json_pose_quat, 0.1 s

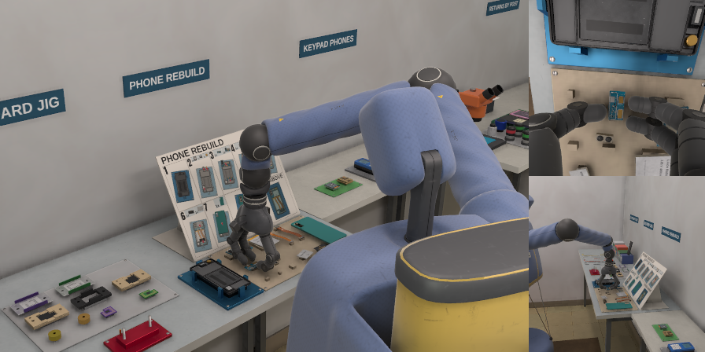R 744 2 11, 0 0 -100, 92 39 0, 27, tips 0 -26 158, 15 24 160, -15 24 160. Base. Camera -699 555 935, 85 -34 -40, -37 -93 1
{"arm": {"position": [0.744, 0.002, 0.011], "rotation": [0.000, -0.555, -0.832, -0.003], "gripper": 0.027, "thumb": [0.000, -0.026, 0.158], "index": [0.015, 0.024, 0.160], "middle": [-0.015, 0.024, 0.160]}, "base": [0.000, 0.000, 0.000]}

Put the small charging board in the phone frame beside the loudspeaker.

{"arm": {"position": [0.743, 0.003, 0.011], "gripper": 0.018, "thumb": [0.000, -0.021, 0.158], "index": [0.015, 0.019, 0.160], "middle": [-0.015, 0.019, 0.160]}}
